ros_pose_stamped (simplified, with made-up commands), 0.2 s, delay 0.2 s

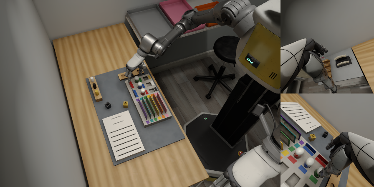R 449 -494 124, 2 3 -100, 100 -2 2, 56, tips 11 8 136, 23 97 138, 5 62 121, -11 44 71. L 648 222 557, 0 0 -100, -100 0 0, 104, tips 9 10 133, 25 -112 135, 7 -113 135, -11 -113 131. Base. Camera 920 198 1156, -34 -46 -82, -81 59 0
right_pose: {position: {x: 0.4488, y: -0.4944, z: 0.1241}, orientation: {x: -0.715, y: -0.699, z: -0.016, w: 0.004}}
right_gripper: {position: 0.0559}
right_thumb: {thumb_x: 0.0113, thumb_y: 0.0077, thumb_z: 0.1362}
right_index: {index_x: 0.0225, index_y: 0.0972, index_z: 0.1379}
right_middle: {middle_x: 0.0049, middle_y: 0.0625, middle_z: 0.1211}
right_ring: {ring_x: -0.0108, ring_y: 0.0437, ring_z: 0.0711}
left_pose: {position: {x: 0.6478, y: 0.2224, z: 0.5567}, orientation: {x: 0.707, y: -0.707, z: -0.001, w: 0.000}}
left_gripper: {position: 0.1037}
left_thumb: {thumb_x: 0.0088, thumb_y: 0.0099, thumb_z: 0.1331}
left_index: {index_x: 0.0249, index_y: -0.1125, index_z: 0.1348}
left_middle: {middle_x: 0.0065, middle_y: -0.1125, middle_z: 0.1353}
left_ring: {ring_x: -0.0113, ring_y: -0.1132, ring_z: 0.1313}
base: {forward: 0.0000, left: 0.0000, turn_left: 0.000}

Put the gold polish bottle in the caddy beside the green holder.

right_pose: {position: {x: 0.4484, y: -0.4944, z: 0.1242}, orientation: {x: -0.715, y: -0.699, z: -0.016, w: 0.003}}
right_gripper: {position: 0.0729}
right_thumb: {thumb_x: 0.0081, thumb_y: -0.0097, thumb_z: 0.1330}
right_index: {index_x: 0.0166, index_y: 0.1123, index_z: 0.1346}
right_middle: {middle_x: 0.0066, middle_y: 0.0465, middle_z: 0.0820}
right_ring: {ring_x: -0.0108, ring_y: 0.0432, ring_z: 0.0704}
left_pose: {position: {x: 0.6477, y: 0.2225, z: 0.5568}, orientation: {x: 0.707, y: -0.707, z: -0.001, w: 0.001}}
